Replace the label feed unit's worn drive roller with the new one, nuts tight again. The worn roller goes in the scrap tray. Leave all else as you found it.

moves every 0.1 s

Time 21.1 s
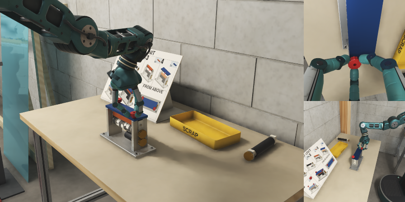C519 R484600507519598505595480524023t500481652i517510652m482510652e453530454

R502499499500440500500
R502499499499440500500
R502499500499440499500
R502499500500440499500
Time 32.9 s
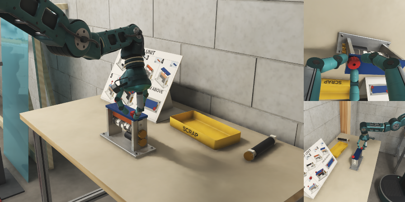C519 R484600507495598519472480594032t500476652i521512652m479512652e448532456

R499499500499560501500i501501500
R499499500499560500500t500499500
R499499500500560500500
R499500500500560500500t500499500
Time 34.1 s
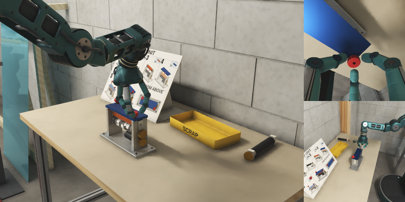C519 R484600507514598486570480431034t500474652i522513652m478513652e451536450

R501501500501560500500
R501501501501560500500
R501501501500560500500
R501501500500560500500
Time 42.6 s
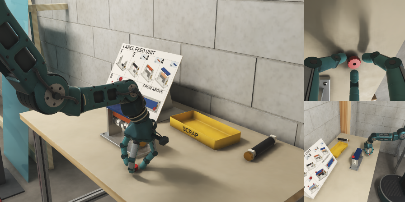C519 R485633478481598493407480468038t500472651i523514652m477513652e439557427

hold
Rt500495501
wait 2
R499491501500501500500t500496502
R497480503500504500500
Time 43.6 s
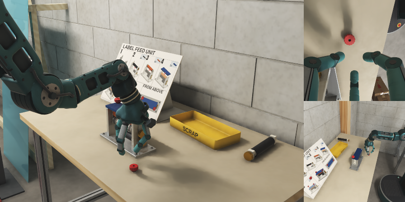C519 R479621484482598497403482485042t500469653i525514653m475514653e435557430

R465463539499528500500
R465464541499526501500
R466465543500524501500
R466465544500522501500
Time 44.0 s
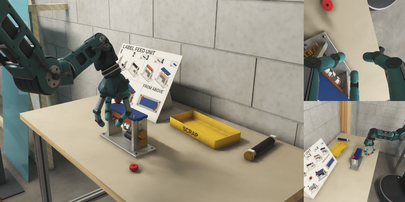C519 R463604503483598505405482527041t500470652i525514653m475514653e432550444

R467467543500520501500
R469469541500518501500
R474474534501515502500
R480480526501512502500
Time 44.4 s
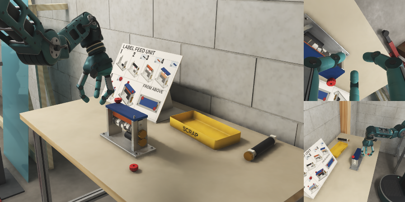C519 R450591520484598510416481551041t500470652i525514653m475514653e429536460

R490489514
R497496505500502500500
hold
R500500499
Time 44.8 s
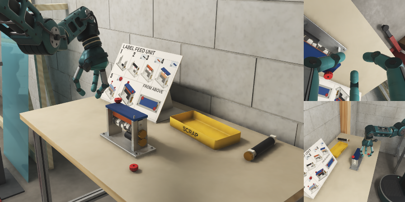C519 R447588524484598511420481556041t500470652i525514653m475514653e428532463

hold
hold
B501500500
B510500498
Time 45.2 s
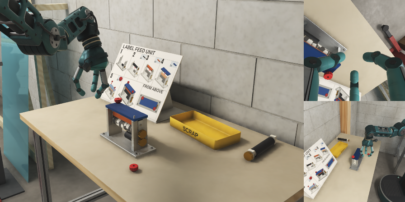C519 R447588524484598511420481556041t500470652i525514653m475514653e428532463

B525500495
B540500490
B548499488
B548499487
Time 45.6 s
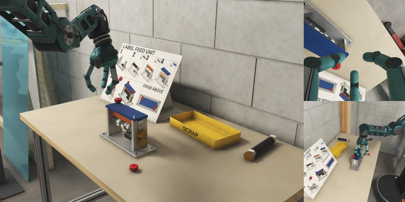C519 R457587534485598511421481558041t500470652i525514653m475514653e437533475

B541499491
B526500495
hold
hold
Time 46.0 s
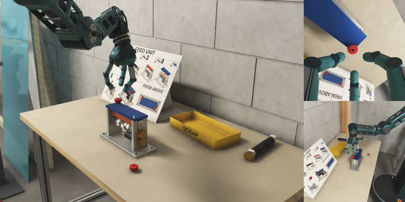C519 R469589545484598511422481559041t500470652i525514653m475514653e446532484

hold
hold
hold
hold
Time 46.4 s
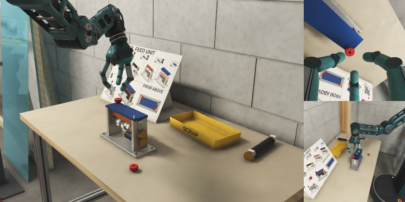C519 R467588543485598512422481559041t500470652i525514653m475514653e446532484

hold
hold
hold
hold
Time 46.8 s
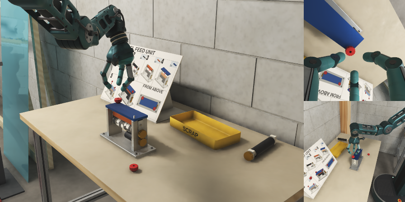C519 R467588543484598511422481559041t500470652i525514653m475514653e446532484

R501510501500517500500
R502520501500533500500
R501521500500539500500
R500516499501539500500
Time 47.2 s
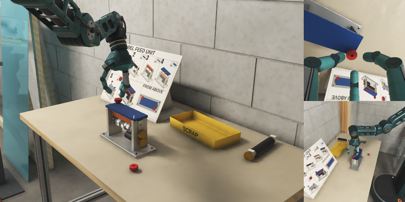C519 R467594544490598516449481584041t500470652i525514653m475514653e447530485

R499512499501541500500
R499511499500543500500
R499510500500545500500
R500510501500542500500
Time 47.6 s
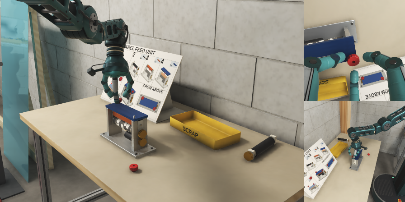C519 R467599544502598520508480598041t500470652i525514653m475514653e449526487

R500506500500527501500
hold
hold
hold
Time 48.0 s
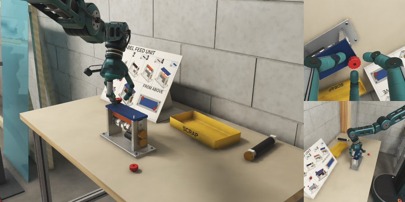C519 R467600543506598519531480593041t500471652i525514653m475514653e450524488

Rt500502501i497498500m503498500
Rt500507500i495497500m508496500
Rt500510500m505497500
Rt500505500i495497500m505497500
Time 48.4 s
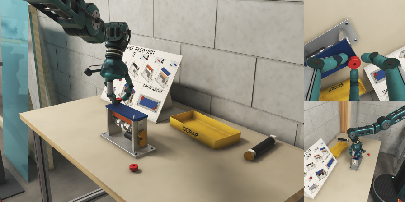C519 R467601543506598519531480593030t500477652i521512653m480512653e450524488

Rt500505500i495497500m504498500
Rt500502499i497498498m504498498
Rt500505497i494496496m508496496
Rt500504498i495497497
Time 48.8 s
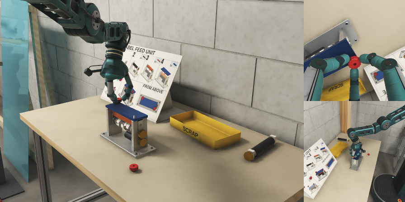C519 R467601543506598519530480593024t500480652i518510652m482510652e450524488

R500500501500498500500t500504498i494497497
R500499500500488500500m507496497
R501499500500476499500t500505498
R501499501500462499500
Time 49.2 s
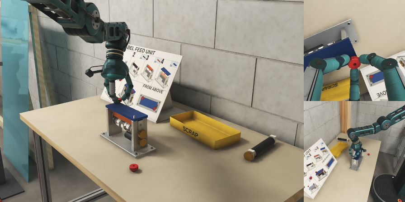C519 R467601544503598520514480597023t500480652i517510651m483510652e450524488

R502499501500451500500
R502499501501446500500m507496497
R501499501501446500500t500506498i493496497m508495496
R501499502500446499500t500507497i492495496m509495495
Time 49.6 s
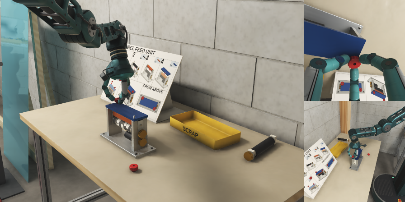C519 R468601544488598517444479580023t500480652i517510651m483510652e447529485

R501499502500446499500
R500499502500446500500i492495496
R500499502501446500500m509495496
R500499502501446500500
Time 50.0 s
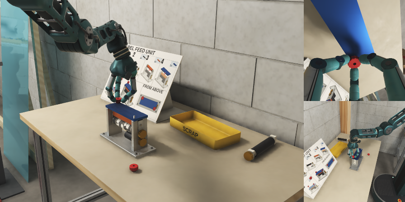C519 R468601544480598503403479516022t500481652i517510651m483510651e445535481

R500499502501446500500
R500499502501446500500
R499499501501446500500
R499499501500446500500
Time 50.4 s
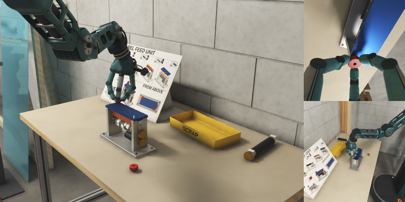C519 R468601544483598488421480443022t500481651i517510651m483510652e445540477

R499499501500449500500
R500499501501468500500
R501499500501488500500
R501499500
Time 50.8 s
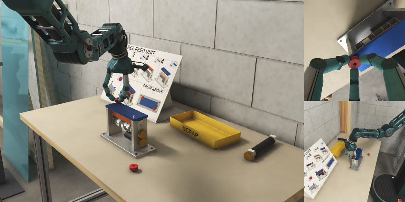C519 R468601544491598482457480412022t500481651i517510651m483510652e446541476

hold
Rt500504499i495496498m506497498
Rt500501499i498499499m502499499
R501498500500503500500t500499500i501500500m499500500
R501499500500514500500t500499500i501501500
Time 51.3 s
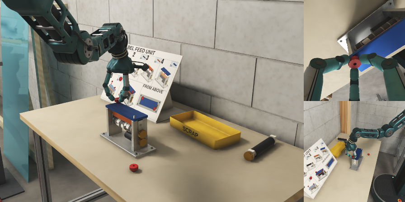C519 R468600544491598482456480413025t500480652i518510652m482511653e446541476

R501500499500527500500t500498500i502501500m499501500
R500500498499543500500t500497500i502501500m499501499
R500499498499554500500
R500499499500559500500t500498500m498501500
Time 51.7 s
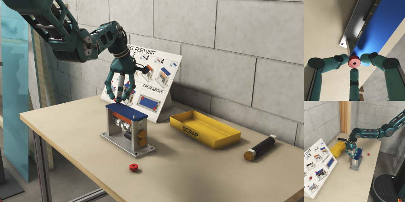C519 R468600544482598490415480451029t500478652i520512652m481511652e445540478

R500500499500560500500t500498500i501501500m498501500
R500499499500560500500t500498501m498501501
R500499498499560500500t500498501i502501501
R499500499499560500500
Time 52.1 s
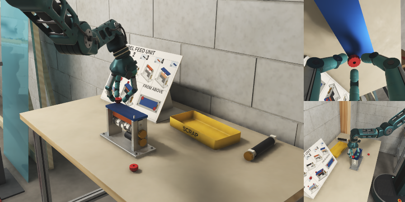C519 R468600544481598508408479534033t500475652i521512652m478512653e446535482

R499500499499560500500
R499500499500560500500
R500500499500560500500
R499500499500560500500
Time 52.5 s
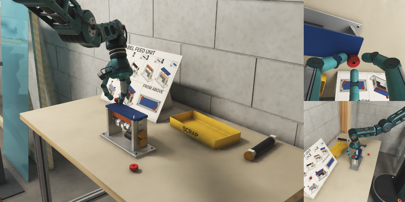C519 R468600544492598519458479588034t500475652i522513653m478513653e448528486

R499499500499560500500
R499499500499560501500
R500499501500560501500
R500500500500560500500
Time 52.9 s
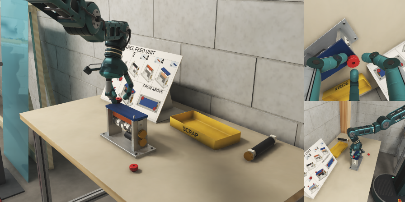C519 R467600544511598517551480584034t500475652i522513653m478513653e451524488

R500500500500560500500
R499500501501559500500
R500500501501560500500
R500500501500560500500
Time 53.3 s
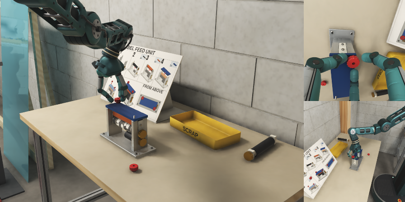C519 R467600544520598505595479525034t500475652i522513653m478513653e451530483

R501501501500560501500
R501501501501560501500
R501501501501560500500
R501501500500560500500
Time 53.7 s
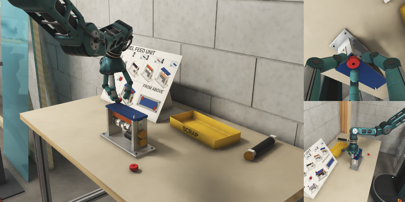C519 R468600544516598488579480442034t500475652i522513653m478513653e450537479

R500501500500560500500
R501501500500560499500
R501501501500555499500
R500501501501535500500
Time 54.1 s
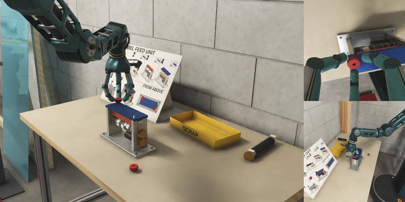C519 R468600544499598479498479402034t500475652i522513653m478513653e448540476

R499500500501514500500
hold
hold
Rt500503500i497498500m503498500
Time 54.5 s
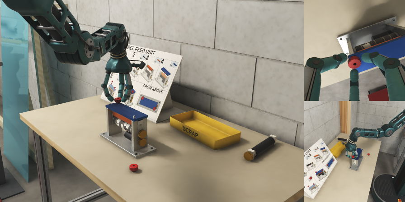C519 R468600544497598481486480403034t500475653i522513653m478513653e447541476

Rt500505500i495497500m505497500
Rt500505500
Rt500501500i498499499m502499499
Rt500504498i494497497m506497497
Rt500506498i492495496m508495496
R500500500500498500500t500503499i495497498m505497498
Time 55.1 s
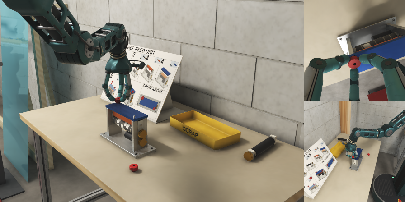C519 R468600544497598480486480403024t500480652i518510652m482510652e447541476

R500500500500486500500t500503499i494497498m506497498
R499500500500472500500t500503498i493496497m507496497
R499500500500457500500t500504498m508496497
R499500499499446500500i492496496m508495496
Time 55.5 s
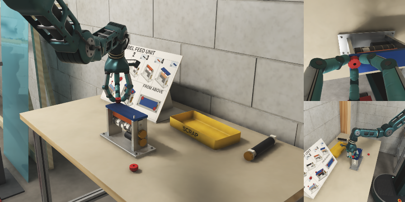C519 R467600544505598480523480405023t500480652i517510652m483510652e448540476

R499500499500441500500t500506498i491495496m509495496
R500500499500440500500i490494495m510494495
R500499499500440500500t500507497
R500499498500440500500
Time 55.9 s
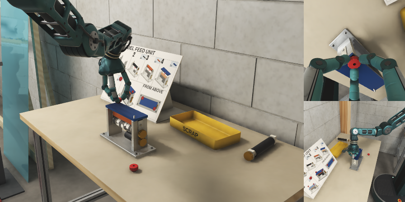C519 R467600544519598491587479456022t500481652i517510652m483510652e450536479

R501500498500440501500
R501500499499440500500
R501499499499440500500
R502499499499440500500
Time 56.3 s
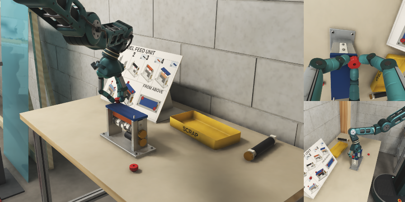C519 R467600544518598509590480540022t500481651i517510652m483510652e451529485

R502499499500440500500
R502499500500440499500
R502499500500440499500
R502499500500440499500
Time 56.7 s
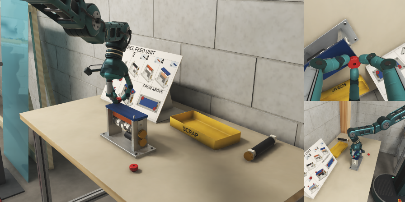C519 R467600544504598520527480594022t500481652i517510652m483510652e450524488

R502499501500440499500
R502500501500440498500
R502499502501439498500
R502499502501439499500
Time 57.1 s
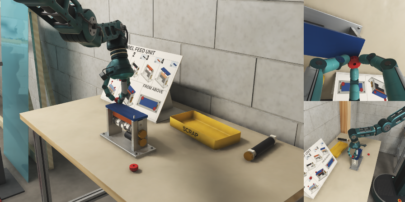C519 R468600544487598517445479581022t500481652i517510652m483510652e448529486

R501499502501439499500
R501499502501440498500
R500500502501440498500
R500500502501439499500
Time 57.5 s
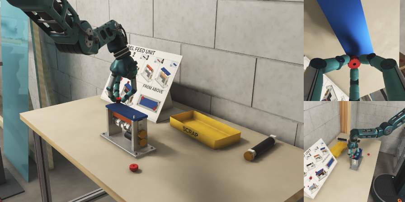C519 R468600544479598501403479509022t500481652i517510652m483510652e445536481

R499499502501439500500
R499499502501440500500
R499500501502440500500
R499499501502443500500
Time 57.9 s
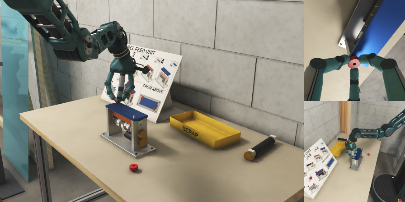C519 R468600544485598484431478431022t500480652i517510652m483510652e446540477

R499499501502464500500
R500500500501486500500
R500499500
R500499500501500500500
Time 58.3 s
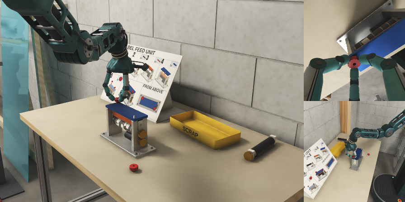C519 R468600544491598481457479412022t500480652i517510652m483510652e446541476

hold
hold
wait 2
Rt500503499i495497498m505497498
R500498500500502500500t500499500i499500500m501500500
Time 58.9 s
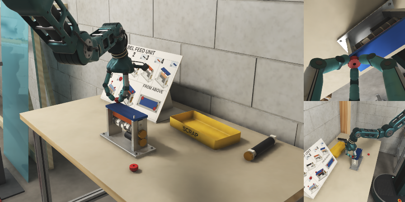C519 R468600544491598482457480412022t500480652i517510652m483510652e446541476

R500499500500513500500i501500500m499500500
R501500499500528500500t500498500i501501500m499501500
R501499499499543500500t500498500i502501500m498501500
R500499499499554500500t500497500i503501500m498501500
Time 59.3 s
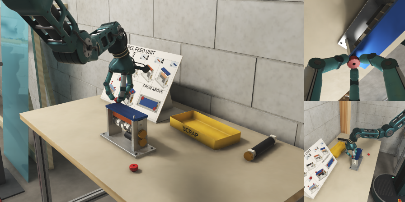C519 R468600544485598486428479434027t500478652i518511652m481511653e446540477

R500499499500559500500m498501500
R500500498500560500500i502501500m498501500
R500499499500560499500t500499500i502501500m498501500
R500499499500560499500
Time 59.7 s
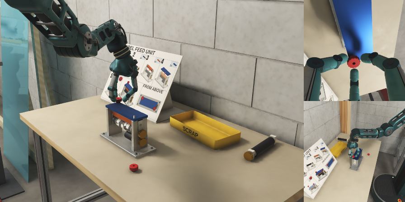C519 R468600544480598503403479513032t500476652i521512652m479512653e445537480

R500499499500560500500t500499501m499501500
R499500499499560501500
R499500500499560500500
R499500500500560500500
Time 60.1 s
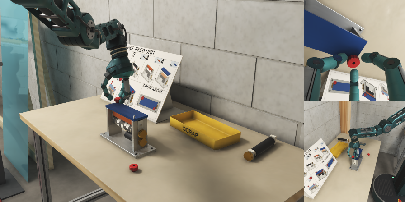C519 R467600544489598517448480583034t500475653i522513652m478513653e447529486

R499500499500560500500
R499499499500560501500
R499499500500560501500
R500500500500560500500
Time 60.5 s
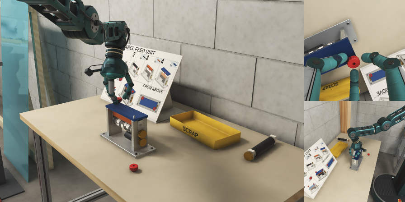C519 R467600544507598520531479593034t500475653i522513652m478513653e450526487

R500500501500560500500
R500500501500560501500
R500500501500560501500
R500501500500560500500
